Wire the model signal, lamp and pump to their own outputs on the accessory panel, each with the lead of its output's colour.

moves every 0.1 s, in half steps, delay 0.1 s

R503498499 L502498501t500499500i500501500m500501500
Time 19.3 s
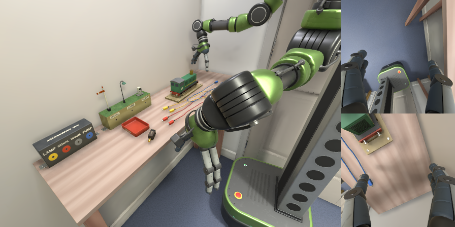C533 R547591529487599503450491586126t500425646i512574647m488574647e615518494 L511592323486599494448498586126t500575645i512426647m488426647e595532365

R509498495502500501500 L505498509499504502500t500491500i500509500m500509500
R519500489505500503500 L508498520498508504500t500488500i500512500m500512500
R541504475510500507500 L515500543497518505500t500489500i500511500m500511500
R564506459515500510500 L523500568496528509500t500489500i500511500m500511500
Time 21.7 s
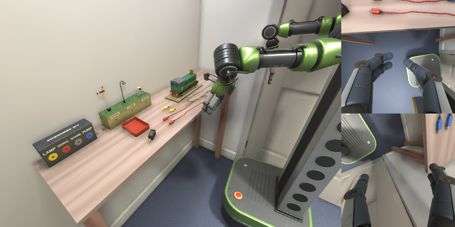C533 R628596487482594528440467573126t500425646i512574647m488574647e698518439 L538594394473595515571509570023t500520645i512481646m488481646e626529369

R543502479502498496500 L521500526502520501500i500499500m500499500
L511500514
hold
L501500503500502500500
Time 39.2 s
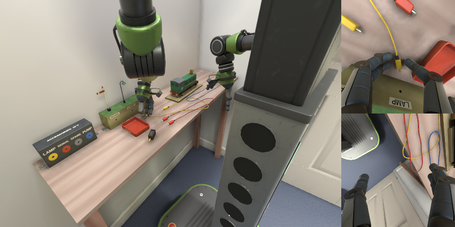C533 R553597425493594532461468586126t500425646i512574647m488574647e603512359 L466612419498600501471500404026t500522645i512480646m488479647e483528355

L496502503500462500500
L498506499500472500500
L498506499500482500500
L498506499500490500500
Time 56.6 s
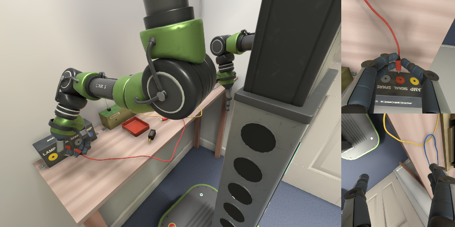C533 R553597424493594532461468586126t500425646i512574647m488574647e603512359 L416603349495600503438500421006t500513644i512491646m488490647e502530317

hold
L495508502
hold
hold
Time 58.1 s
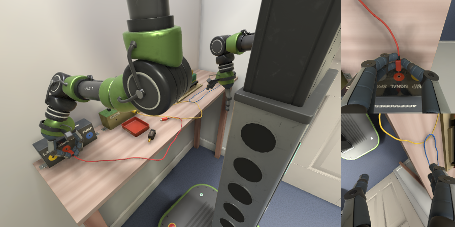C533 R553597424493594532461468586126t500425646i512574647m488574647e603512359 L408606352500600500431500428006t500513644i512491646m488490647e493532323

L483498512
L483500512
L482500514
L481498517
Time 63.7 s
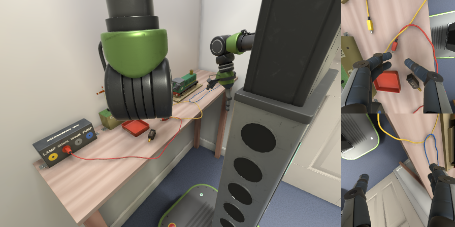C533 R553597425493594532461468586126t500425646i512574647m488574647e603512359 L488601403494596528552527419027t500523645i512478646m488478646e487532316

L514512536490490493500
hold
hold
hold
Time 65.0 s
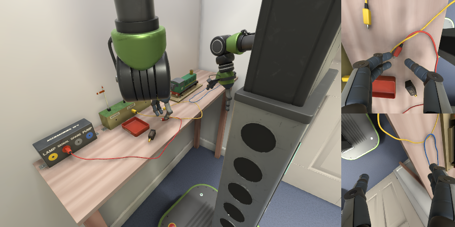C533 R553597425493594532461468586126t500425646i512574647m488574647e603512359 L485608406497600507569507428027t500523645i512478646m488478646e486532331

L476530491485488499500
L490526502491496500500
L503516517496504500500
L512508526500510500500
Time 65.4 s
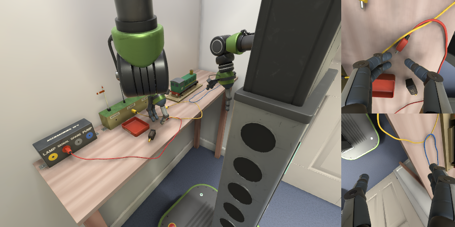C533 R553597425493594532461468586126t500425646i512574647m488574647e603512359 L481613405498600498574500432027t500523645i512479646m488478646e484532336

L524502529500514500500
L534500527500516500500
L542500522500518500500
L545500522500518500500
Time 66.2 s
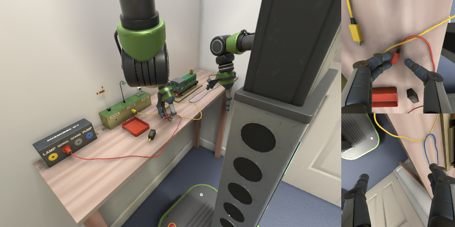C533 R553597425493594532461468586126t500425646i512574647m488574647e603512359 L491613412497600498562500421027t500523645i512478646m488478646e485530345

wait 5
Li500500501
hold
hold
hold
Li500499500
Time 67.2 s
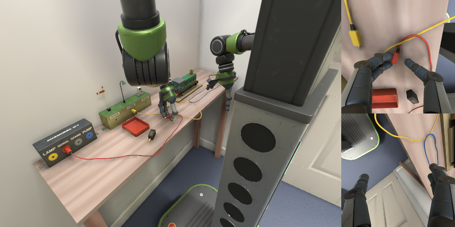C533 R553597425493594532461468586126t500425646i512574647m488574647e603512359 L493613413497600498561500421026t500523645i512479647m488479646e486530346

L501500498500502500500
L497500501502510501500i500499499
L493500501502522501500
L492500503502532501500
L492500503502536501500
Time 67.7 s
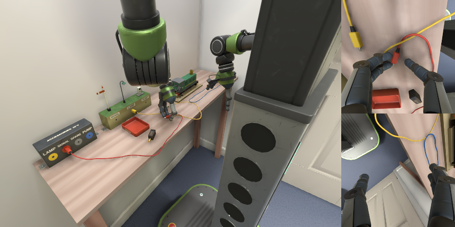C533 R553597425493594532461468586126t500425646i512574647m488574647e603512359 L492613413497600499555501417027t500523645i512478646m488479646e486530347

L501500507
L513500511
L523500513498502499500
L525500512i500501500
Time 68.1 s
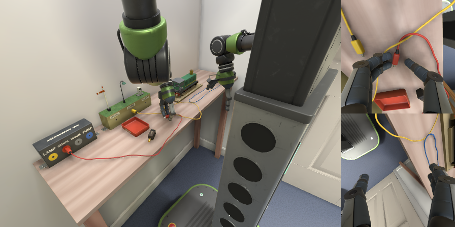C533 R553597425493594532461468586126t500425646i512574647m488574647e603512359 L492613414496600500544501410027t500523645i512478646m488479646e486530348

L520500509
hold
hold
hold
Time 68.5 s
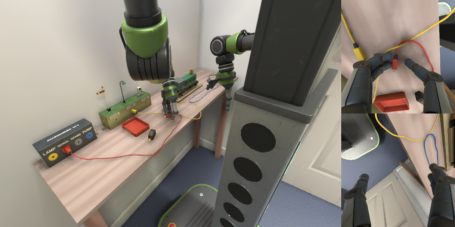C533 R553597425493594532461468586126t500425646i512574647m488574647e603512359 L495613416497600499545501410026t500523645i512479646m488479646e487529351

hold
hold
L501500498498498499500t500498500i500502500m500502500
L500502500497498501500t500495500i500504500m500505500
Li500504500
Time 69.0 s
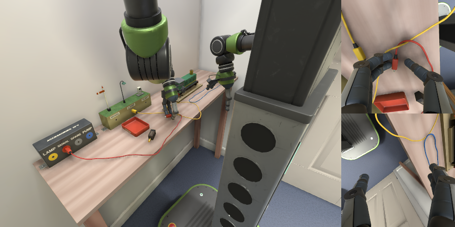C533 R553597425493594532461468586126t500425646i512574647m488574647e603512359 L495613416497600498545500411025t500522645i512480646m488480646e487529351

Lt500495500i500504500m500505500
Lt500495500i500504500m500505500
Lt500495500i500504500m500505500
Lt500495500i500504500m500505500
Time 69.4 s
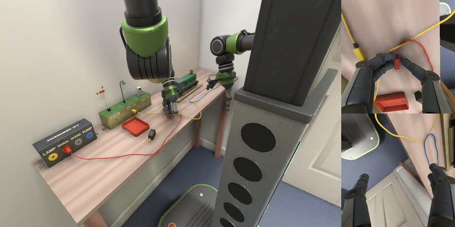C533 R553597425493594532461468586126t500425646i512574647m488574647e603512359 L495613416496600498546500411014t500516645i512484646m488485647e487529352

Lt500495500i500504500m500505500
Lt500501500i500504501m500500499
Lt500501500i500504501
Lt500497499i500501500m500504499
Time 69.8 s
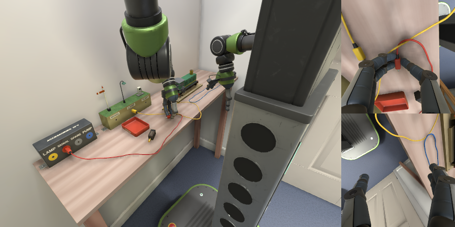C533 R553597425493594532461468586126t500425646i512574647m488574647e603512359 L495613416496600498545500411010t500514646i512488647m488487647e487529352

Lt500491497i500504498m500508498
Lt500486495i500507497m500511497
Lt500486494i500508496m500511496
hold
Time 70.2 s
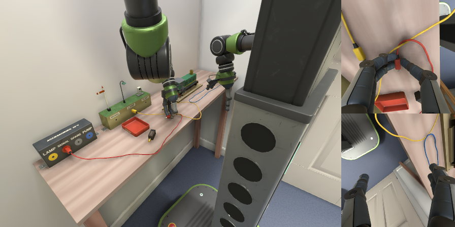C533 R553597425493594532461468586126t500425646i512574647m488574647e603512359 L495613416496600498545500411007t500512645i512489646m488488647e487529352

hold
L495498493504500500500i500508497m500512496
L488496488509500500500
L476494475517500501500
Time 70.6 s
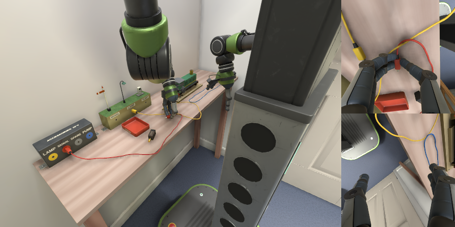C533 R553597425493594532461468586126t500425646i512574647m488574647e603512359 L495613416496600499545501411006t500511645i512488646m488488647e487529352

L466488464525502503500
L456482452530508503500
L450476447531514506500
L444470445527524508500
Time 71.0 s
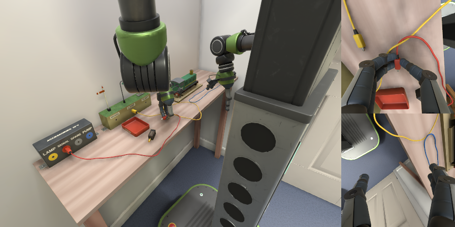C533 R553597425493594532461468586126t500425646i512574647m488574647e603512359 L491612412496599510544511411006t500511645i512488646m488488647e486531339

L444466445523532513500
L444464446516538517500
L443466448511542519500
L443472453505544518500
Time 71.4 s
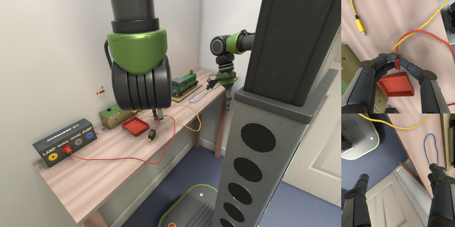C533 R553597424493594532461468586126t500425646i512574647m488574647e603512359 L480606402493596525526526407006t500511645i512488646m488488647e486532322

L442478459498546514500
L442484463493546514500
L442488468489546513500
L443492471488548512500
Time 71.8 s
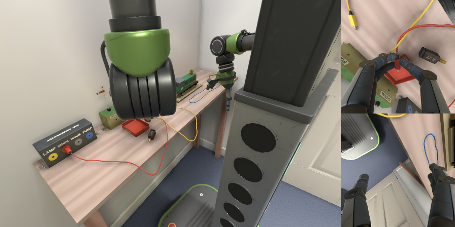C533 R553597424493594532461468586126t500425646i512574647m488574647e603512359 L471603396492596527500527404006t500511645i512488646m488488647e488531314

L444494473486548511500
L446496479483548507500
L448498484481546507500
L448502493479546503500
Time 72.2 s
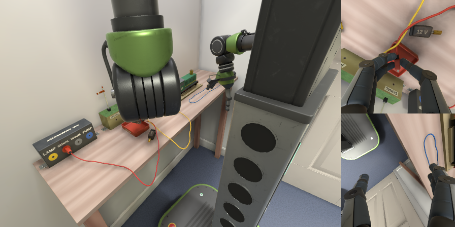C533 R553597424493594532461468586126t500425646i512574647m488574647e603512359 L462602392493597522473519406006t500511645i512488646m488488647e489531313

L449504500478546500500
L449508504477544498500
L451510505478544496500
L453514506478542496500
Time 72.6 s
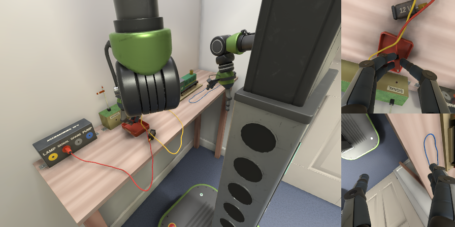C533 R553597424493594532461468586126t500425646i512574647m488574647e603512359 L454603392498599511450508414006t500511645i512488646m488488647e488532318

L457516506480540495500
L464516505485532495500
L474514503488522497500
L486510502495514497500
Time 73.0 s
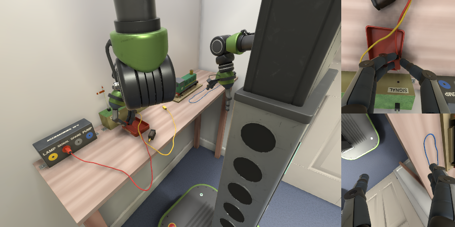C533 R553597425493594532461468586126t500425646i512574647m488574647e603512359 L448605392502600501434502425006t500511645i512488646m488488647e487532325

hold
hold
hold
hold
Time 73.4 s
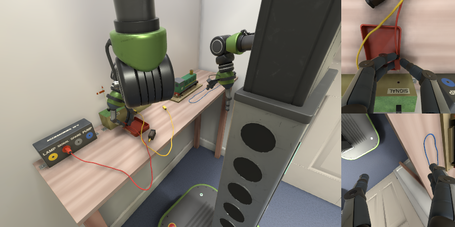C533 R553597425493594532461468586126t500425646i512574647m488574647e603512359 L446606393503600498430501429006t500511645i512488646m488488647e486532327

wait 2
L494500504499500502500
L488498507501500503500
L477498516502502505500
L471498519504502506500
L470498521504502506500
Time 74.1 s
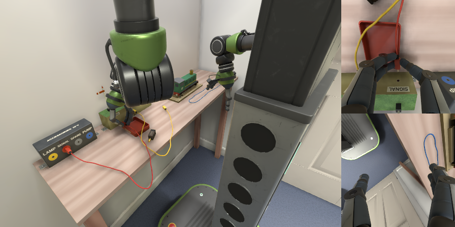C533 R553597425493594532461468586126t500425646i512574647m488574647e603512359 L444606394501600499430500429006t500511645i512488646m488488647e486532328

L471498519
L476500517503502504500
L480500515
L480498515
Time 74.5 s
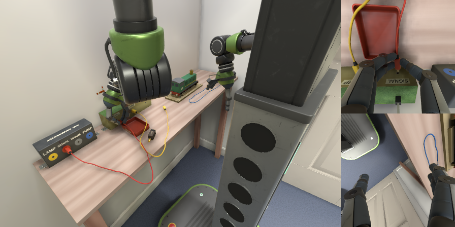C533 R553597425493594532461468586126t500425646i512574647m488574647e603512359 L440606397499600500429499430006t500511645i512488646m488488647e484532331

L480498515
L480498515
L482500514
hold
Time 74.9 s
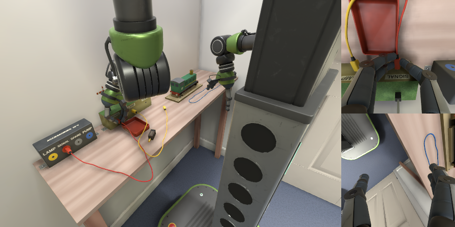C533 R553597424493594532461468586126t500425646i512574647m488574647e603512359 L438606399499600501429499430006t500511645i512488646m488487648e483532334

hold
hold
hold
hold
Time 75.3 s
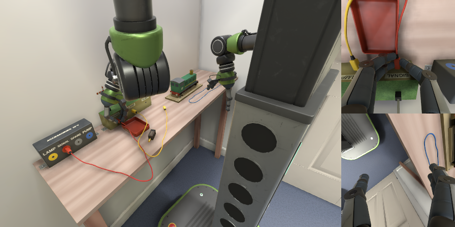C533 R553597424492594532461468586126t500425646i512574647m488574647e603512359 L437606399499600500429499430006t500510644i512488646m488487648e483532334

L495500502t500492496i500506497m500510495
L500500500t500504500i500496500m500498498
L501500498t500517501i500485500m500488499
L501498498t500521502i500481501m500486500
L504492495502502501500t500520501i500482500m500482500
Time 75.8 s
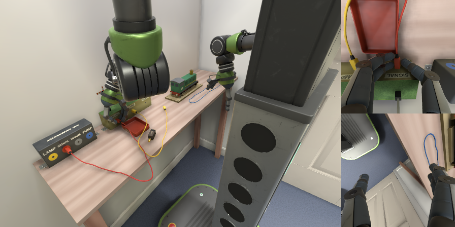C533 R553597425493594532461468586126t500425646i512574647m488574647e603512359 L437606399498600501429499430014t500515645i512483646m488484646e483532334

L510482494505508504500t500511500i500490500m500488500
L521470497512516508500i500496500
L539462503517522510500m500498500
L566460516523524511500
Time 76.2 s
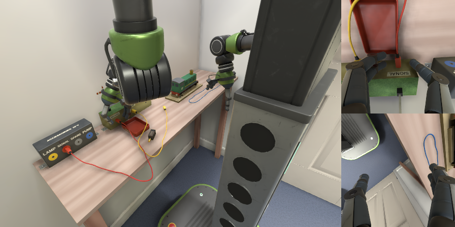C533 R553597425493594532461468586126t500425646i512574647m488574647e603512359 L438603399496600505425500434050t500534646i512467647m488467647e484532331

L589464532528522511500
L609470545531520508500
L620476560531518506500
L621480571525520503500
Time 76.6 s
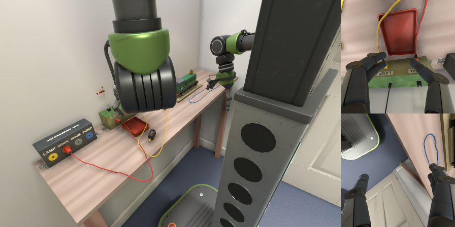C533 R553597424493594532461468586126t500425646i512574647m488574647e603512359 L452598404491598520418504444050t500534645i512467647m488467647e488532320

L619484581517520501500
L613496589505524498500
L608510594495528497500
L602526593486534498500
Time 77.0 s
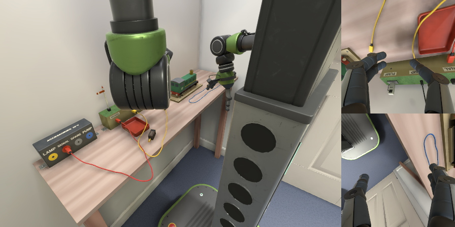C533 R553597424493594532461468586126t500425646i512574647m488574647e603512359 L471596418493595529411507454050t500534645i512467647m488467647e486532322

L592536586483536499500
L573536570485530499500
L554528550487522500500
L531516528
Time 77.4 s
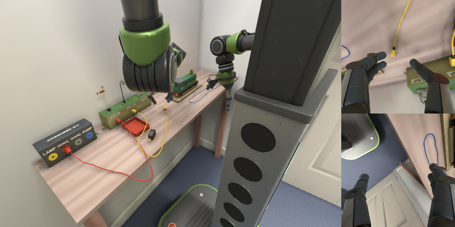C533 R553597425493594532461468586126t500425646i512574647m488574647e603512359 L485601431498598521405504470050t500534645i512467647m488467647e488531339

L516506512496508498500
L505502503
hold
hold
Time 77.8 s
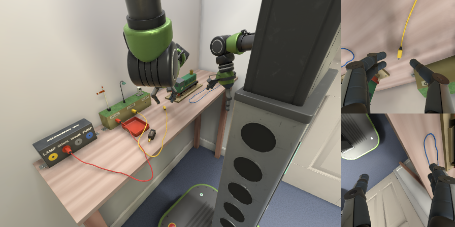C533 R553597425493594532461468586126t500425646i512574647m488574647e603512359 L488603433499598519403504474050t500534645i512467647m488467647e490531344

hold
hold
L498510499496498500500t500495500i500505500m500505500
L497520501488498501500
L495534502482498500500t500495500i500505500m500505500
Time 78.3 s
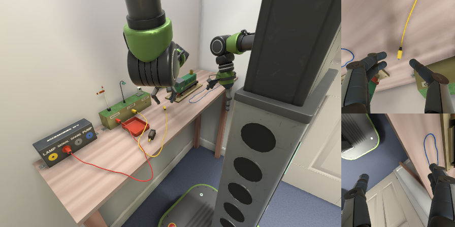C533 R553597425493594532461468586126t500425646i512574647m488574647e603512359 L488604433499598518403504474046t500532646i512469647m488469647e490531345

L494544504478498500500t500495500i500505500m500505500
L495544502480498499500t500495500i500505500m500505500
L497538501485500499500t500495500i500505500m500505500
L498528499489500499500t500495500i500505500m500505500
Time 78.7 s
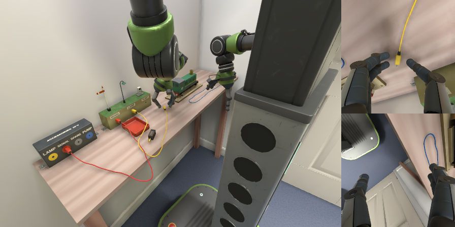C533 R553597425493594532461468586126t500425646i512574647m488574647e603512359 L487610434499600507404501473034t500526646i512475647m488475647e491528353

L501520498t500495500i500505500m500505500
Lt500495500i500505500m500505500
Lt500495500i500505500m500505500
Lt500495500i500505500m500506500
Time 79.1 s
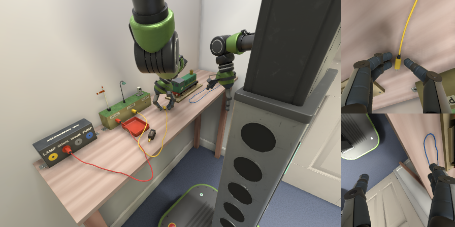C533 R553597425493594532461468586126t500425646i512574647m488574647e603512359 L488613434499600503404500473023t500520645i512480647m488480647e491527357

Lt500495500i500505500m500506500
L498502499t500495500i500505500m500506500
Lt500495500i500505500m500506500
Lt500495500i500505500m500506500
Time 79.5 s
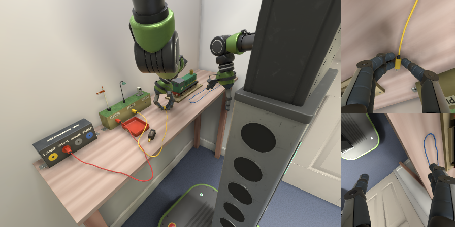C533 R553597425493594532461468586126t500425646i512574647m488574647e603512359 L488613434499600503404500473012t500515646i512485647m488487647e491527357

Lt500500499i500505500m500501499
Lt500501500i500505500m500500499
Li500502500
Lt500493498i500502499m500506498
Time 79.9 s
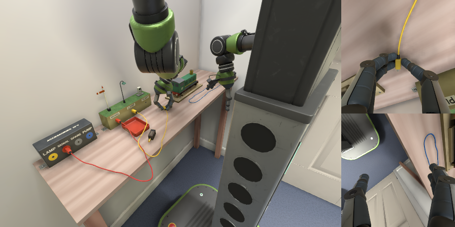C533 R553597425493594532461468586126t500425646i512574647m488574647e603512359 L488613434499600503404500473010t500515646i512489647m488487647e491527358

Lt500488496i500505498m500510497
Lt500485494i500508496m500512496
Li500509496m500512496
hold
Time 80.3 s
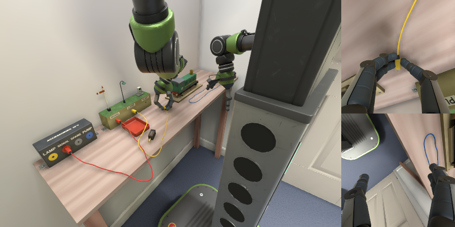C533 R553597425493594532461468586126t500425646i512574647m488574647e603512359 L487614434499600503404500473006t500512645i512490646m488488647e491527358

hold
L499492497504496500500
L500482496507492499500
L497466492513486500500
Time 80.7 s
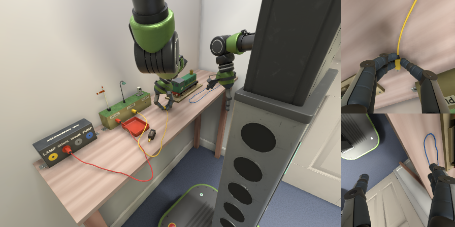C533 R553597425493594532461468586126t500425646i512574647m488574647e603512359 L487613434499600504404500472006t500512645i512490646m488488647e491527357

L495452482518482500500
L485446457522482500500
L476446429521484501500
L466450400519486502500
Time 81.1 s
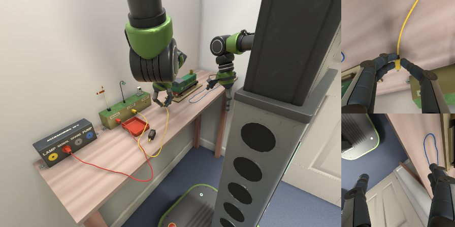C533 R553597425493594532461468586126t500425646i512574647m488574647e603512359 L486606430498599514407504464006t500512645i512490646m488488647e490530349

L458456378518490504500
L453460367515492505500
L449462360515492505500
L447462360515492505500
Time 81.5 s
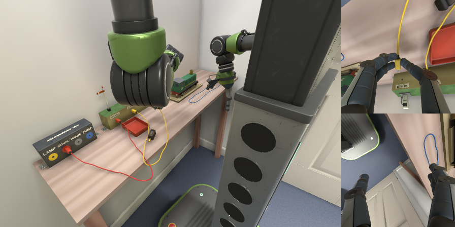C533 R553597425493594532461468586126t500425646i512574647m488574647e603512359 L481600415496597522409506459006t500512645i512490646m488488647e486532325

L447464360515492505500
L442468366511490505500
L431476376506486505500
L416486389499482506500
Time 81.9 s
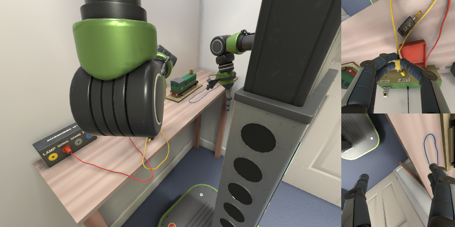C533 R553597424493594532461468586126t500425646i512574647m488574647e603512359 L470593390492595530411507455006t500512645i512490646m488488647e483528299

L402496400494476508500
L390504410489472508500
L381508414487470509500
L379512415485470508500
